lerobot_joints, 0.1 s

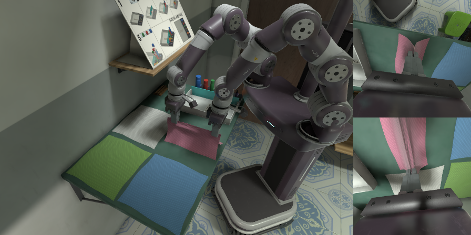R joints -10 39 5 94 -4 40 58, 506 -120 98, 5 -4 -100, 70 71 1, 2. L joints -29 21 16 113 2 29 -17, 369 16 99, 2 -3 -100, 70 71 0, 2. Torso joints 658. Base. Camera 698 573 704, -21 -74 -64, -96 29 -1
{"right_j1.pos": -10.2, "right_j2.pos": 38.6, "right_j3.pos": 4.6, "right_j4.pos": 94.3, "right_j5.pos": -4.0, "right_j6.pos": 40.3, "right_j7.pos": 57.8, "right_grip.pos": 2, "left_j1.pos": -28.9, "left_j2.pos": 20.6, "left_j3.pos": 15.6, "left_j4.pos": 113.1, "left_j5.pos": 1.5, "left_j6.pos": 28.9, "left_j7.pos": -17.2, "left_grip.pos": 2, "t1.pos": 658.1, "forward.pos": 0.0, "left.pos": 0.0, "turn_left.pos": 0.0}

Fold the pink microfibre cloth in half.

{"right_j1.pos": -10.9, "right_j2.pos": 37.2, "right_j3.pos": 3.2, "right_j4.pos": 93.2, "right_j5.pos": -5.6, "right_j6.pos": 44.0, "right_j7.pos": 59.4, "right_grip.pos": 0, "left_j1.pos": -28.5, "left_j2.pos": 18.1, "left_j3.pos": 14.0, "left_j4.pos": 113.2, "left_j5.pos": 1.4, "left_j6.pos": 32.4, "left_j7.pos": -17.4, "left_grip.pos": 0, "t1.pos": 658.1, "forward.pos": -0.1, "left.pos": -0.1, "turn_left.pos": 0.0}
